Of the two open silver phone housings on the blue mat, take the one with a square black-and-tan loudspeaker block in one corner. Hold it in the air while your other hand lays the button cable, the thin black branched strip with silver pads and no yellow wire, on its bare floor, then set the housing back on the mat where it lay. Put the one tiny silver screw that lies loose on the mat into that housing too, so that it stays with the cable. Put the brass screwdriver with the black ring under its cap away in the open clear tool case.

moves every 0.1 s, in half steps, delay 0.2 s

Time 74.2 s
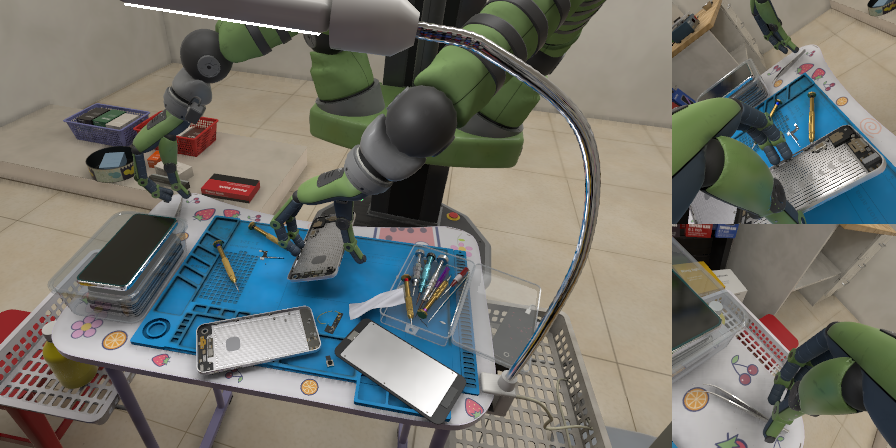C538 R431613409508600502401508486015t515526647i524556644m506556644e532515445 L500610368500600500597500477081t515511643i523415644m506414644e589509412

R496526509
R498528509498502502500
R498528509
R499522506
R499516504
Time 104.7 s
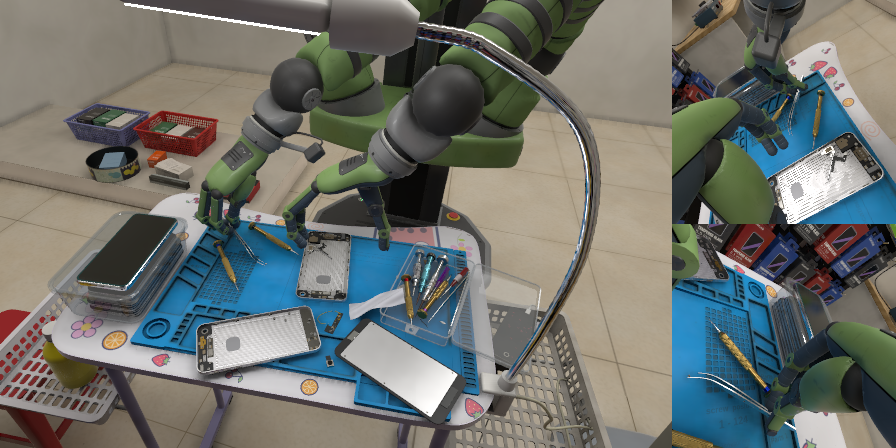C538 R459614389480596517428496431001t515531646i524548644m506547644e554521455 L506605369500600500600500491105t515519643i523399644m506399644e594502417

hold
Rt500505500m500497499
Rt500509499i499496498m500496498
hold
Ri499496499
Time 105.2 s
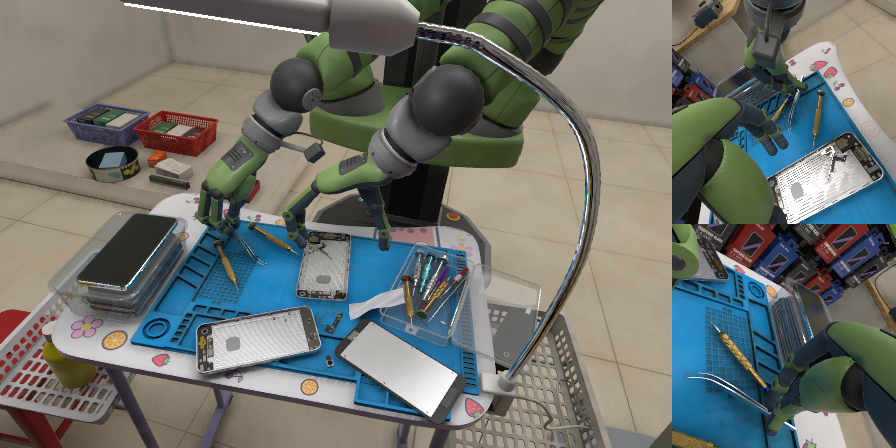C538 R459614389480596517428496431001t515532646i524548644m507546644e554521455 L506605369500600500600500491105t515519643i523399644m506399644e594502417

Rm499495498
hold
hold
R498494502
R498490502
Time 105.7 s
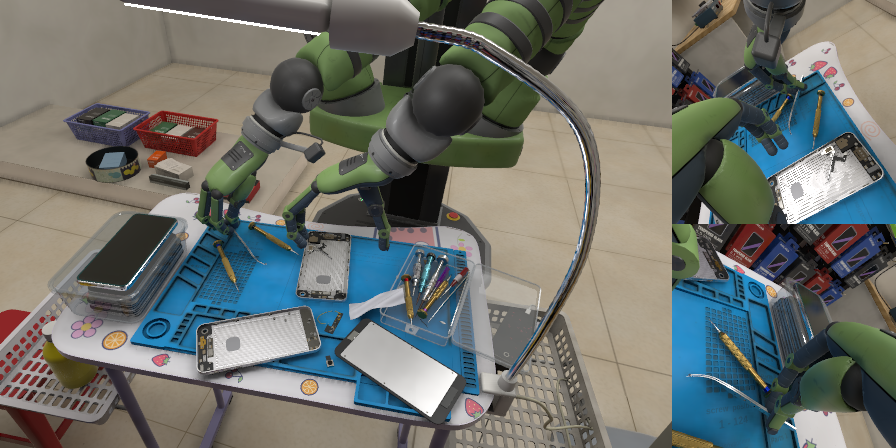C538 R459614389480596517428496431000t515533646i524547644m506546644e554521455 L506605369500600500600500491105t515519643i523399644m506399644e594502417

R498484502
R500478502
R500478502
R500480500
hold
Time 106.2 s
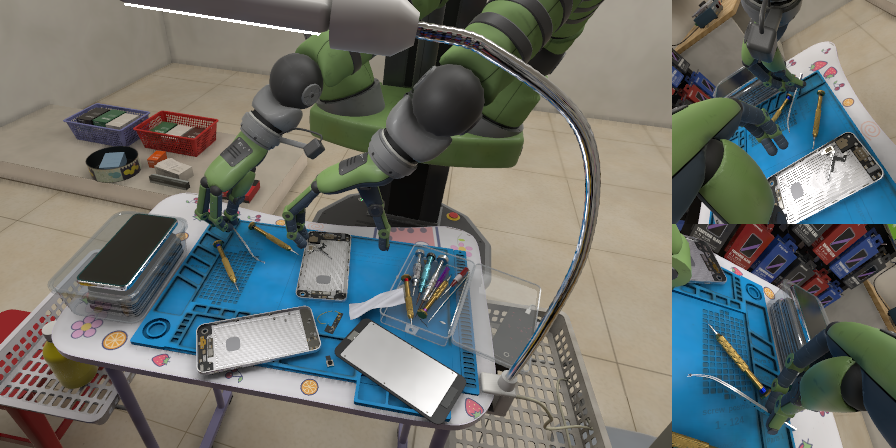C538 R459611389479596517428496431000t515533646i524547644m506546644e554520456 L506605369500600500600500491105t515519643i523399644m506399644e594502417

R500492500
hold
hold
hold
L512486497e502492508
R500498502 L527470494
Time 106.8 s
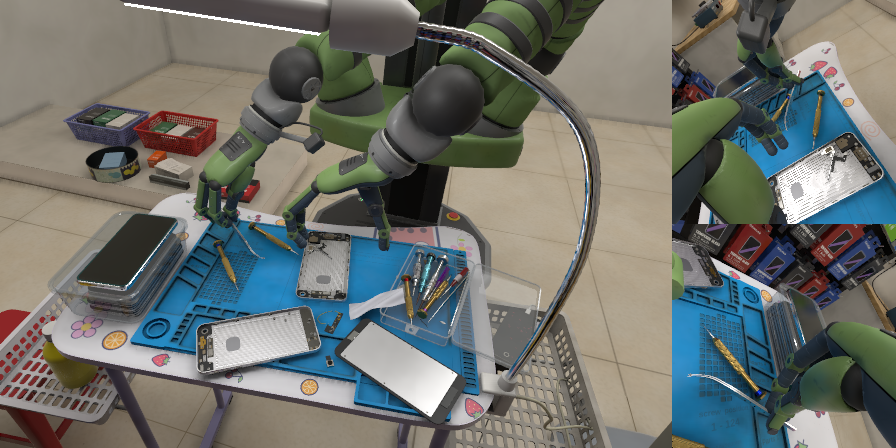C538 R459610389480596517428496431000t515533646i524547644m506546644e554519456 L506605369500600500600500491105t515519643i523399644m506399644e594502416

R507498503 L556446486500498500500
R515496505502500502500 L582426482498496502500
R530494506505502503500 L603418482497488505500
R544492507505502505500 L616420486494480509500
R557490506508504507500 L617432493491470514500
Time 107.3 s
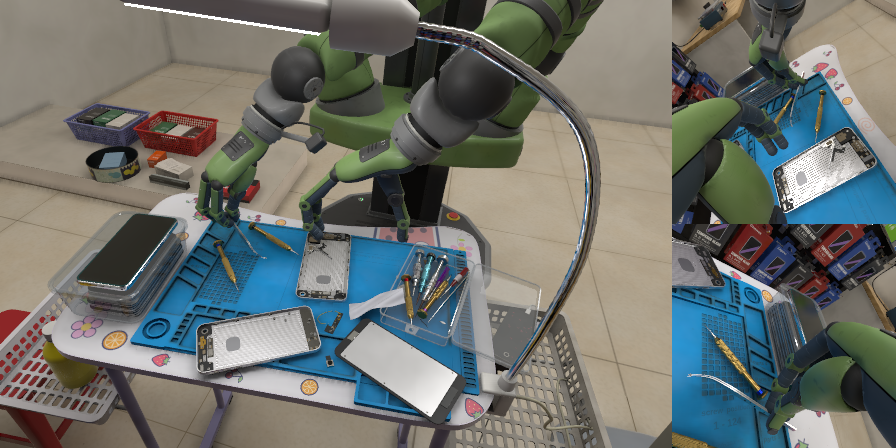C538 R461610389479596517428497431000t515533646i524547644m506546644e556521457 L516596366499600499600501493105t515519643i523399644m506399644e601497421

R565490507508504509500 L616444500488462519500
R569490508508504509500 L615454504486456519500
R569490508508504509500 L614458506484454522500
R565492509508504507500e556558531 L614460508484452522500
R561496507508504507500 L612462509485452524500
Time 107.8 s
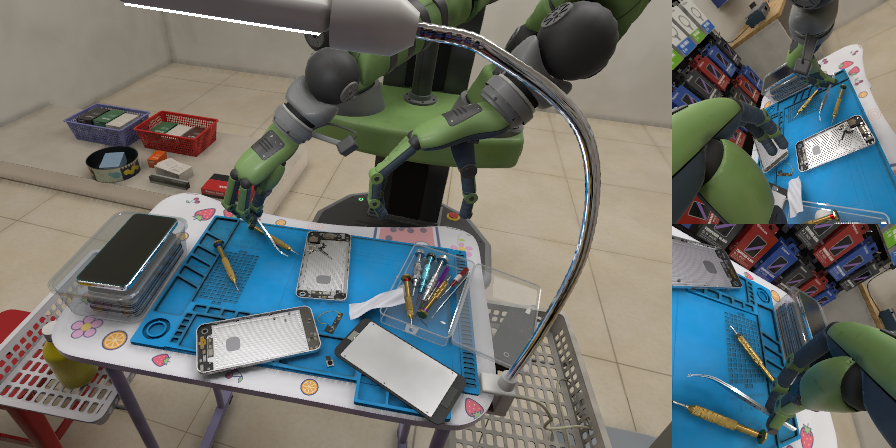C538 R472608390475594522426496433000t515533646i524547644m506546644e568530462 L537586365488599490598513515105t515519643i523399644m506399644e622487433

R554500505 L606464510486454521500e590474585
R546504504 L600468509486458519500e575478582
R535508503 L592470509487462517500
R525510503 L586474508489464515500
R519510502 L579476508491466514500
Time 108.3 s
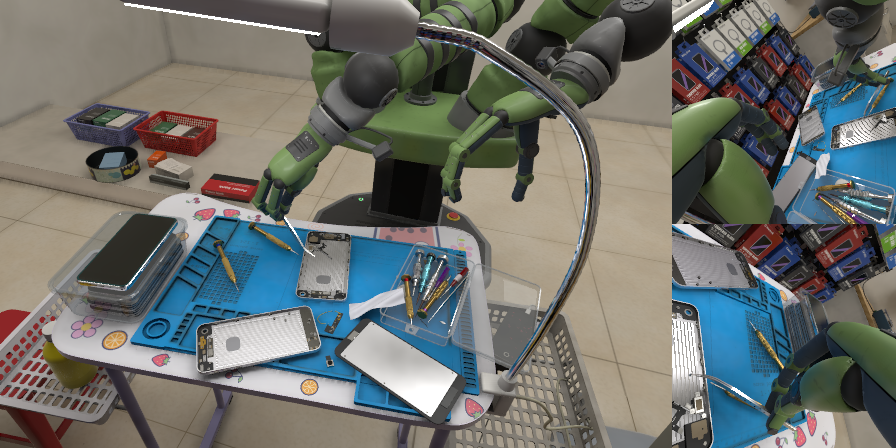C538 R482608391473593526425496434000t515533646i524547644m506546644e574537466 L554579365480595478588528538105t515519643i523399644m506399644e638482446

R515510501 L579474508489466515500
R508510500 L581472507487464517500
R504510501 L581472505487464517500
R500508502 L568476504491468514500
R500506502 L550482504494478509500
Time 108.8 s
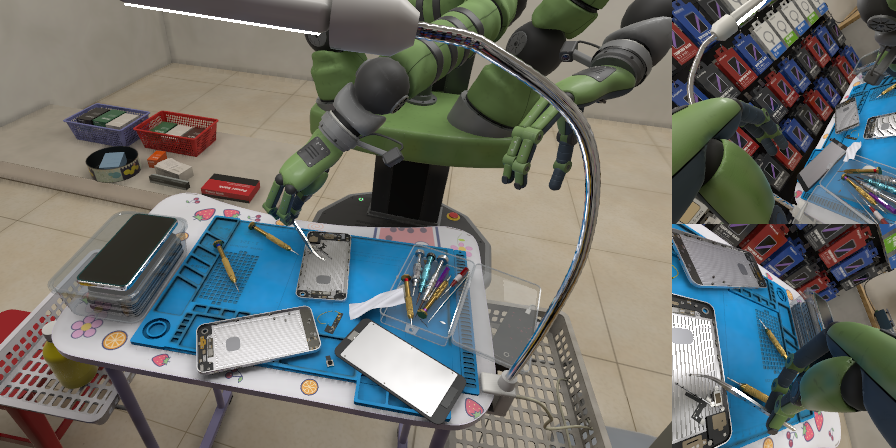C538 R485610391473593526425497434000t515533646i524547644m506546644e576540468 L571574366476591465573541555105t515519643i523399644m506399644e643477463

L527488502495486505500
hold
L502496502
L500498502500500500500
hold
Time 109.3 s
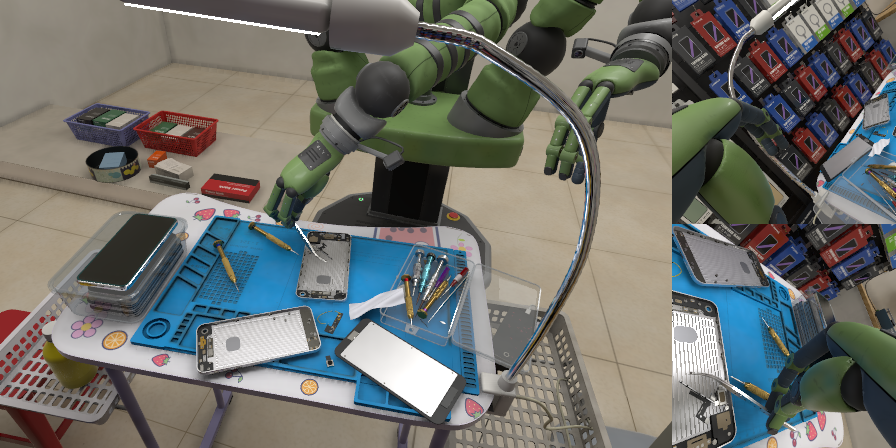C538 R485611391473593526425497434000t515533646i524547644m506546644e576540468 L577572366476588460565546561105t515519643i523399644m506399644e642476468

R498498502
hold
hold
Rt500506500m500496498
Rt500505500i500497499m500497498
Rt500504500i500498499
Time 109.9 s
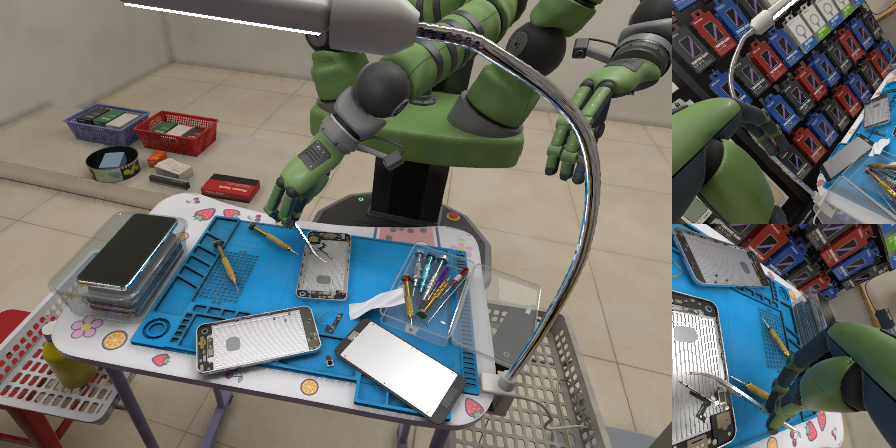C538 R485611391473593526425497434000t515533646i524547644m506546644e576540468 L577572366476588460565546561105t515519643i523399644m506399644e642476469

Rt500504500
Rm500498499
Rt500504500
hold
Rt500504500i499499499
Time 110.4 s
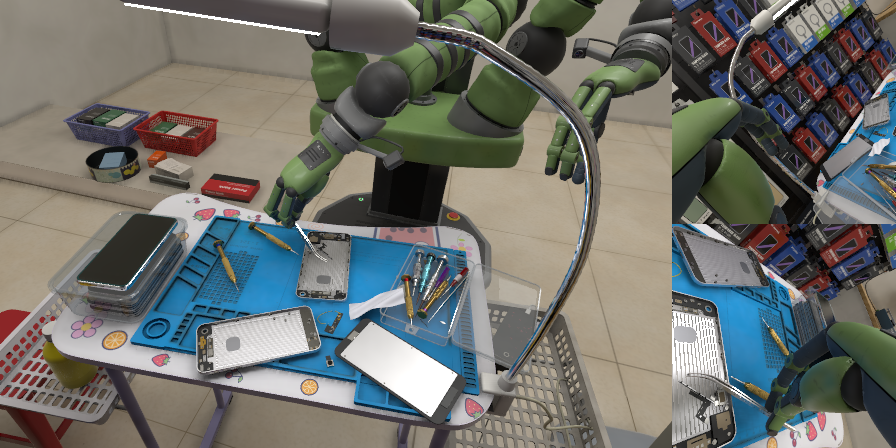C538 R485611391473593526425497434000t515532646i524547644m506546644e576540468 L577572366476588460565546561105t515519643i523399644m506399644e642476468

hold
Rt500503500
hold
hold
hold
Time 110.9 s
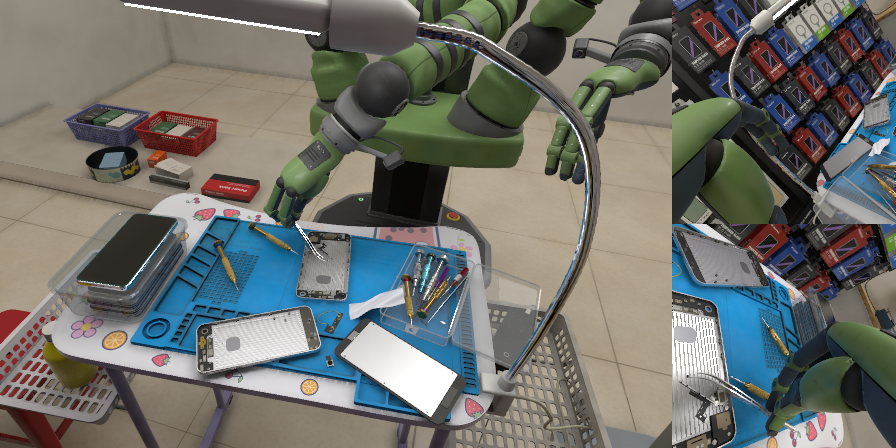C538 R485611391473593526425497434001t515531646i524548644m506546644e576540468 L577572366476588460565546561105t515519643i523399644m506399644e642476468

R498496502
R497492503
R495484503
R493478504
R494474501i500499500
